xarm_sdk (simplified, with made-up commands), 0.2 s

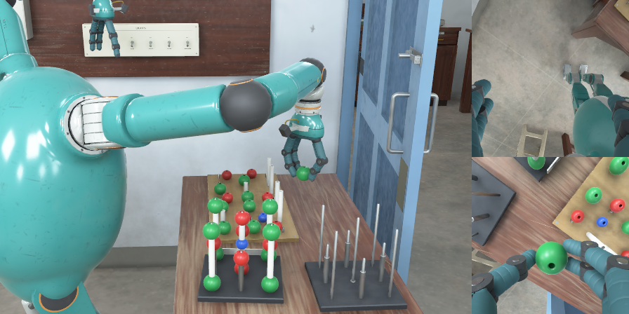R 440 -404 178, 0 0 -100, -10 99 0, 28, tips 0 -23 145, 12 22 146, -12 22 146. L 294 326 389, 0 0 -100, 0 -100 0, 126, tips 0 75 145, 12 -74 147, -12 -74 147. Base. Camera -439 -1275 657, 58 74 -34, 79 -61 1
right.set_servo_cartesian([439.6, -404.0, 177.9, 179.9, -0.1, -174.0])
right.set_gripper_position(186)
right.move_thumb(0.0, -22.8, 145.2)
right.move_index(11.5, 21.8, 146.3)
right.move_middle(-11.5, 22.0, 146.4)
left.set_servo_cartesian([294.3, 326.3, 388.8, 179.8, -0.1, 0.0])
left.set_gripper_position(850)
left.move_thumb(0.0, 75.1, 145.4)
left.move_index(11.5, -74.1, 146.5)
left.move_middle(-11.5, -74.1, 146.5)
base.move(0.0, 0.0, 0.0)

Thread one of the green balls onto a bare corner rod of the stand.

right.set_servo_cartesian([434.8, -455.8, 191.0, 180.2, 0.0, -173.3])
right.set_gripper_position(86)
right.move_thumb(0.0, -14.1, 142.3)
right.move_index(11.5, 15.9, 144.7)
right.move_middle(-11.5, 14.6, 144.5)
left.set_servo_cartesian([294.4, 326.3, 388.9, 179.9, -0.1, 0.0])
base.move(-0.2, -0.1, 0.0)
